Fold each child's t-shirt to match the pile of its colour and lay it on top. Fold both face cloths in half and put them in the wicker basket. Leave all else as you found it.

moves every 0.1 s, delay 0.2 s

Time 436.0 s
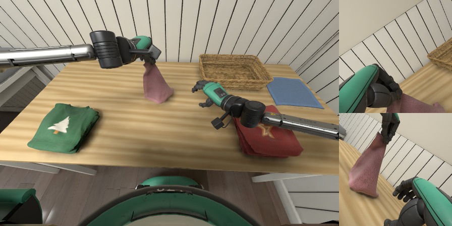C555 R531596335472582550459443571053t515513625i521580625m504581625r487581622l472583609e622547249 L482567354520589542483545412000t513456625i521451625m501447627r487453622l473451610e389529276 E500549

hold
R499499500499500500500 L497503505499498500500
R498499500498500500500 L494507511498497500500
R498498500498501500500 L491510516497497500500
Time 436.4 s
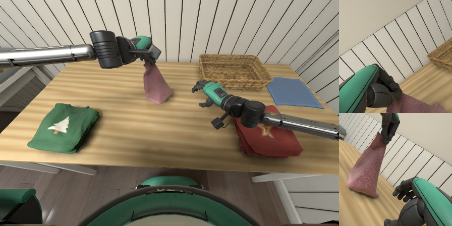C555 R531596335472582549459443571053t515513625i521580625m504581625r487581622l472583609e622547249 L481567355520589542484545412000t513456625i521451625m501447627r487453622l473451610e390529276 E500549

R498498500498501500500 L489512518497497501500
R498498500497501500500 L488513519497497501500
R498498501497501499500 L487514519497497500500
R498498501498501499500 L486514519498497500500
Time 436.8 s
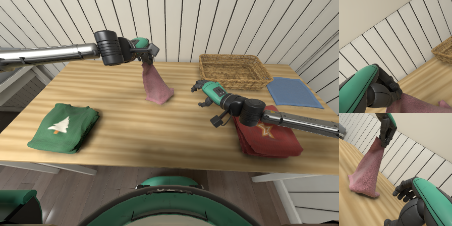C555 R530596335472584546460446574053t515513625i521580625m504581625r487581622l472583609e622546250 L477572362517591538488540409000t513456625i521451625m501447627r487453622l473451610e391530278 E500549

R497498500498501500500 L486515518498496501500e504501504
R496498500497500500500 L486516517497496501500
R497498500497500500500e498495506 L485515516497497500500
R496499501497501499500 L484518516497497500500
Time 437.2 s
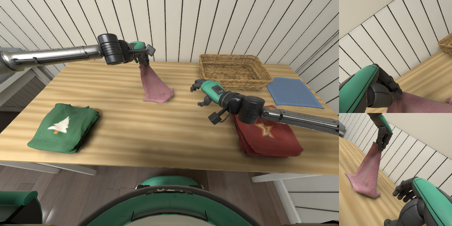C555 R528595335474586543460449576053t515513625i521580625m504581625r487581622l472583609e621546252 L470579370514592535492537407000t513456625i521451625m501447627r487453622l473451610e393531279 E500549

R494499502496502499500 L483518516497497500500
R492500502495502499500 L482518514496497500500
R491499502495502499500t500501500l500499500 L482517513497497501500
R490499503495502499500i500499500m500499500 L482516511497496501500
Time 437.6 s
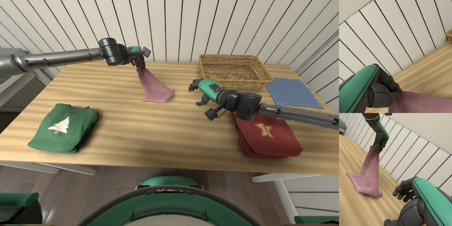C555 R526595336475589539461454580053t515513625i521580625m504581625r487581622l472583609e620545256 L463587377513594531496531405000t513456624i521451625m501447627r487453622l473451610e394534281 E500549

R489499503495502499500 L481514508497496500500
R488499503495501499500 L481512505498497500500
R487499504495501498500 L480510503498498500500
R486499504495502498500 L478510503498497500500e496499496
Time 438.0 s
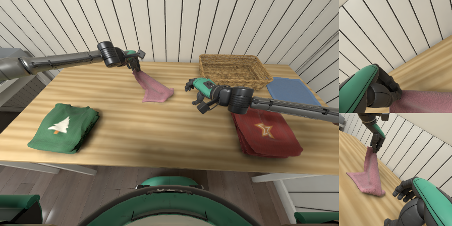C555 R521595337478592532463461584052t515513625i521580625m504580625r487581622l472582609e617545263 L455594380511596527501527404000t513456624i521451625m501447627r487453622l473451610e394536281 E500549

R486499504495502499500r500499500 L476509503499497500500
R487499504495502499500 L476508502499497500500
R487500503495502499500 L477509501498498500500
R487499504495502499500 L477507502498498500500
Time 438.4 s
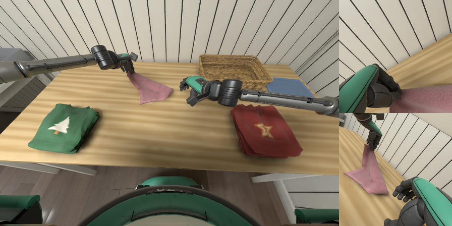C555 R516596338481595525464469588052t515514625i521580625m504580625r487581622l472582609e612546270 L445598382510596525505525403000t513456624i521451625m501447627r487453622l473451610e392537279 E500549

R488499504495501499500 L477507502499497500500
R489499504495501499500 L480506501499497500500
R490499503495502499500 L482505501499497500500
R492499502495502499500 L485504501498498500500
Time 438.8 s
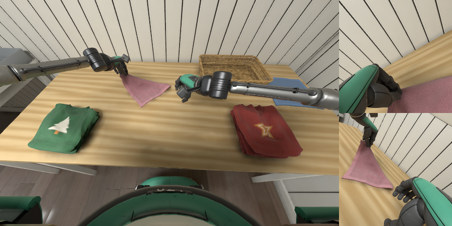C555 R511596340483597518466477591052t515514625i521580625m504580625r487580622l472582609e606545277 L436602382509597524508523403000t513456624i521451625m501447627r487453622l473451610e390538276 E500549

R494500502496501499500 L488504501498498500500e499497499
R497500501497501499500 L493502500
hold
hold
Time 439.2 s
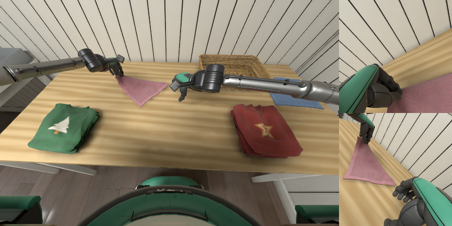C555 R508595340485598512468483593052t515514625i521580625m504580625r487580622l472582609e603545280 L430603383509597522511521403000t513456624i521451625m501447627r487453622l473451610e389537276 E500549

hold
L500499500
hold
R496502501t500503500i500499500m500499500r500499500l500499500
R489505502499501500500t500507499i500496499m500498499e490500509
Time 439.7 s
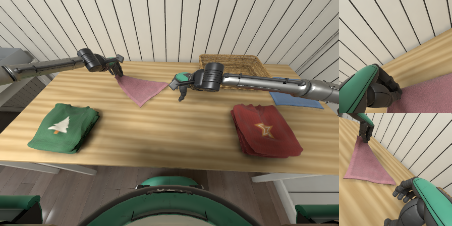C555 R508595340485598512468483593052t515514625i521580625m504580625r487580622l472582609e603545280 L430603383509597522511521403000t513456624i521451625m501447627r487453622l473451610e389537276 E500549

R482509503498502499500t500502500i500499500m500499500r500498500l500498500
R477511505498502499500t500499500m500499500
R473514506498502499500t500498500i500500501
R471515506498502500500i500499500m500499500
